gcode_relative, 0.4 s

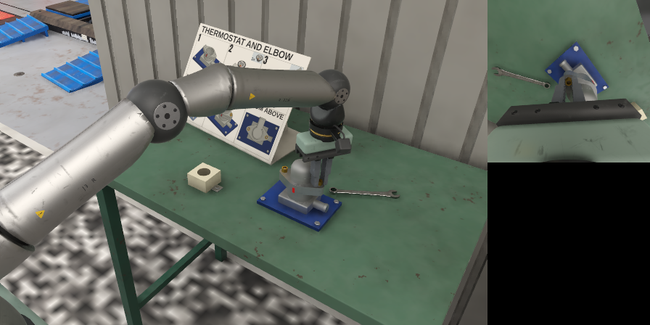R 711 -225 95, 0 0 -100, -82 57 0, 12. Base. Camera -43 -569 704, 66 49 -57, 59 -81 0

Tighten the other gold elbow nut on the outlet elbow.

G91 G1 X0.6 Y-0.1 Z-0.1 A0.0 B-0.1 C24.7 S26.8
